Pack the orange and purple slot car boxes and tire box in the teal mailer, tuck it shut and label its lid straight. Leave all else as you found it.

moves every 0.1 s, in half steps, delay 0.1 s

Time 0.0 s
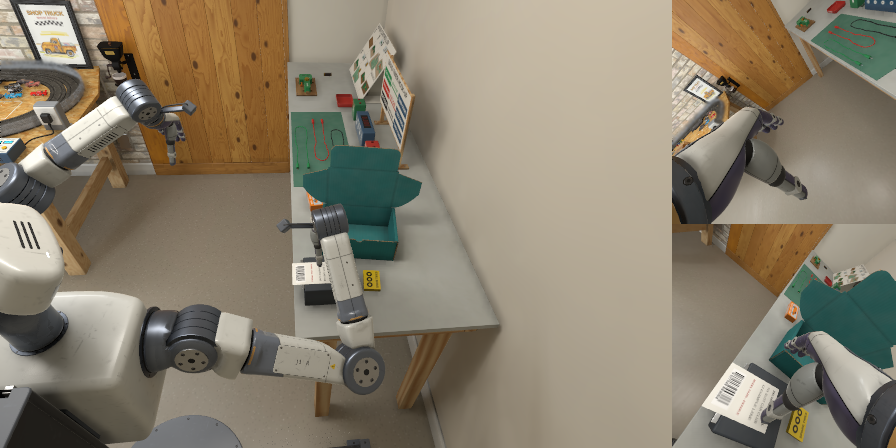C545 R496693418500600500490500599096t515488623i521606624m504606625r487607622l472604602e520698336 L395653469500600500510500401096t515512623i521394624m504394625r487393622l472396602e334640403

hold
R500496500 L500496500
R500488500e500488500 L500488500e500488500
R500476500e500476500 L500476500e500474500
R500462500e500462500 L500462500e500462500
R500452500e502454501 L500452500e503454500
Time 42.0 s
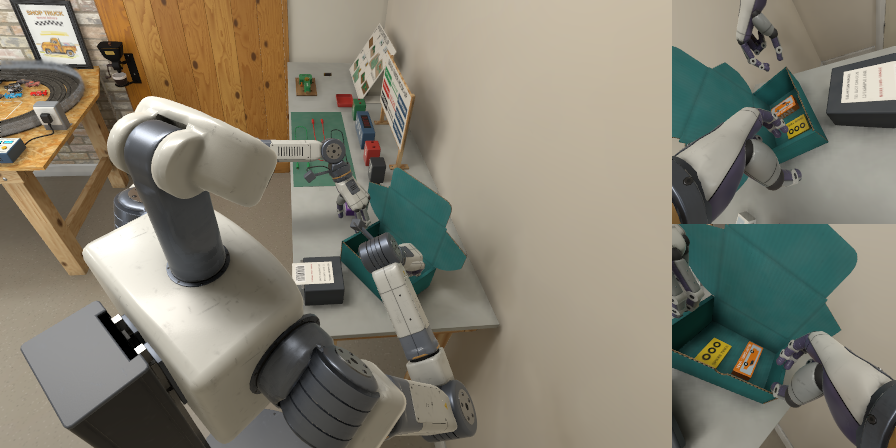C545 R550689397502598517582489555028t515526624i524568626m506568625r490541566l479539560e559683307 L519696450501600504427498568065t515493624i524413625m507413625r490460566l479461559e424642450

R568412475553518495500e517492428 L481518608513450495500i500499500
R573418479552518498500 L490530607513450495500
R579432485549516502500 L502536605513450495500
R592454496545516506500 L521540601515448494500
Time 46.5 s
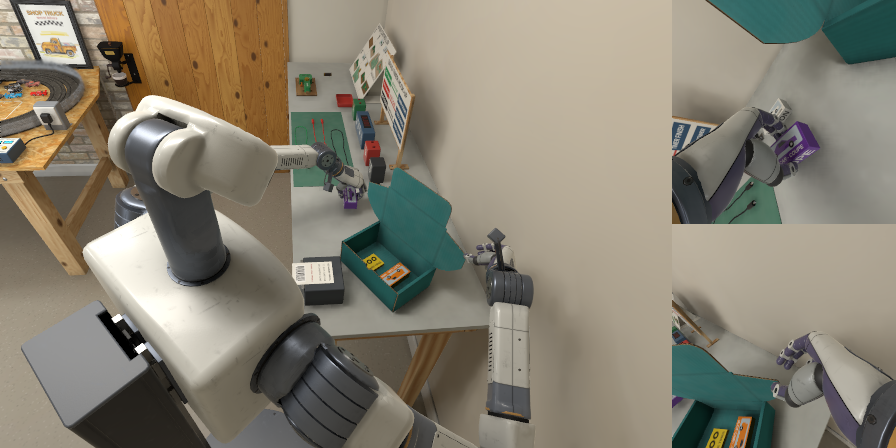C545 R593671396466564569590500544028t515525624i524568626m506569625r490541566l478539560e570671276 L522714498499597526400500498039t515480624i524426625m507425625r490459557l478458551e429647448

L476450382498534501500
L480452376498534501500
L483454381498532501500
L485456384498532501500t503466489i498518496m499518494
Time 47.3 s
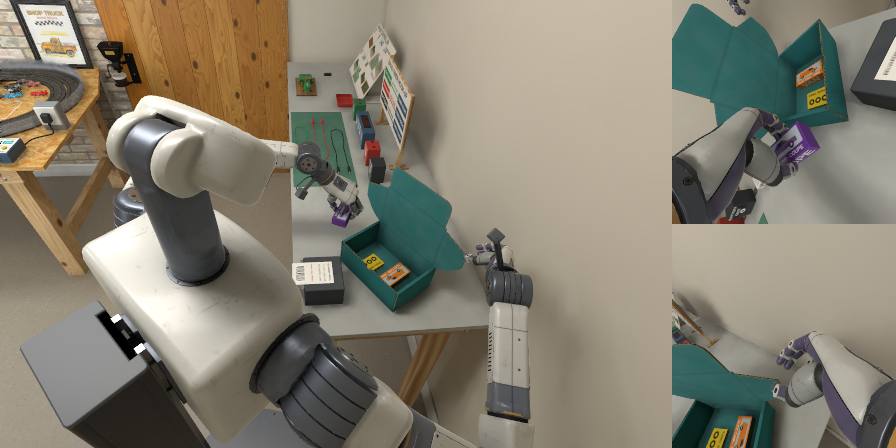C545 R593671396466564569590500544028t515525624i524568626m506569625r490541566l478539560e570671276 L516696456510596525408500539039t515480624i524426625m507426625r490457556l478458551e409638450

L586500412497532499500
L591504418497532499500
L593504417500532500500e606512488
L591504418500532500500e607506482
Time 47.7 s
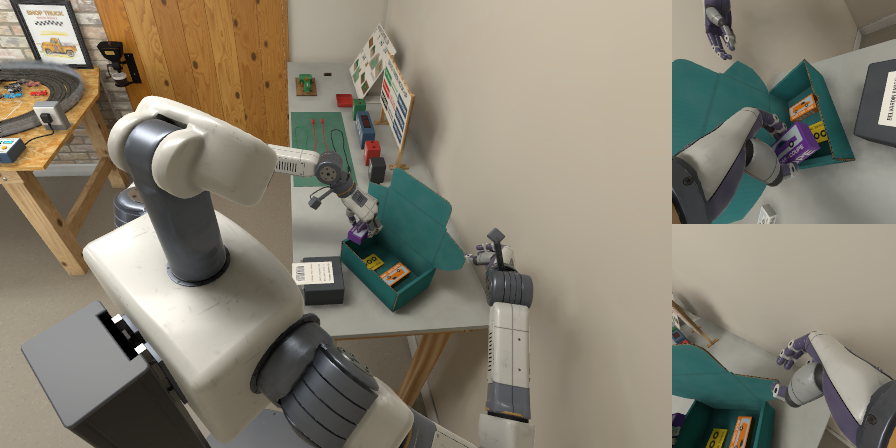C545 R593671396466564569590500544028t515525624i524568626m506569625r490541566l478539560e570671276 L528695440514597521417500556039t515480624i524426625m507426625r490457556l478458551e425641450

L593504417500530500500
L592506420499530498500
L575504434499526498500
L539502464
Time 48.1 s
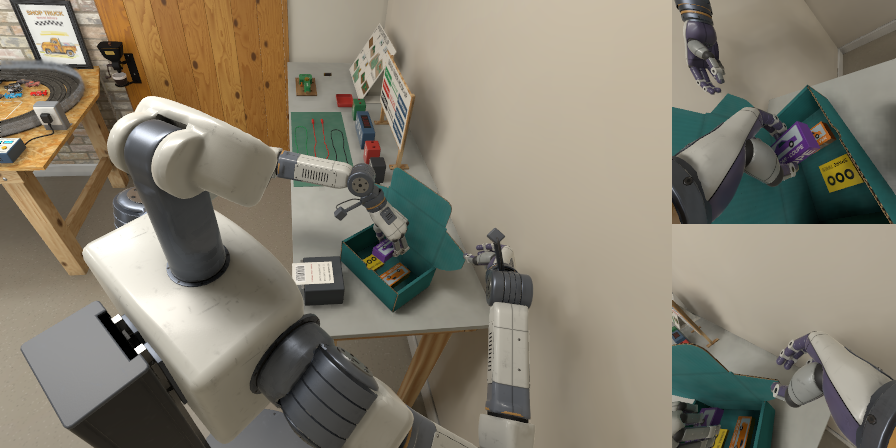C545 R593671396466564569590500544028t515525624i524568626m506569625r490541566l478539560e570671276 L549696422519597517433500574039t515480624i524426625m507426625r490457556l478458551e446643445

hold
hold
hold
hold
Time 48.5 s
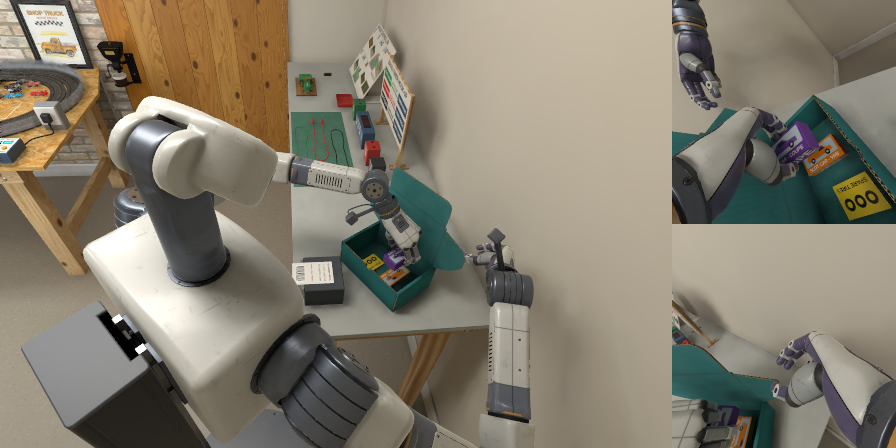C545 R593671396466564569590500544028t515525624i524568626m506569625r490541566l478539560e570671276 L554697417520597516438500578039t515480624i524426625m507426625r490457556l478458551e452644443

R502502499
L503500501
hold
hold
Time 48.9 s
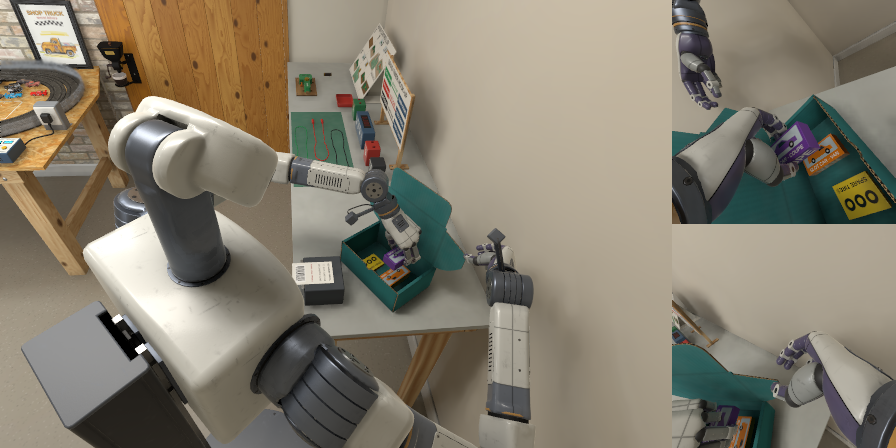C545 R593671396466564569590500544028t515525624i524568626m506569625r490541566l478539560e570671276 L554697417520597516438501578039t515480624i524426625m507426625r490457556l478458551e452644443

hold
hold
L500532500
L500564500t504466489
